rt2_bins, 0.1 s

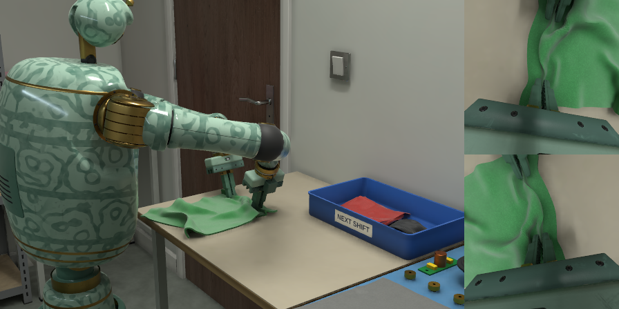R 541 -48 817, -1 34 -94, 100 0 -1, 7. L 534 84 817, 1 -33 -94, -100 -1 -1, 4. Base. Camera -459 -1491 1491, 51 81 -28, 84 -54 -2

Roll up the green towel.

0 128 128 128 128 128 128 245 128 128 128 128 128 128 255 128 128 128
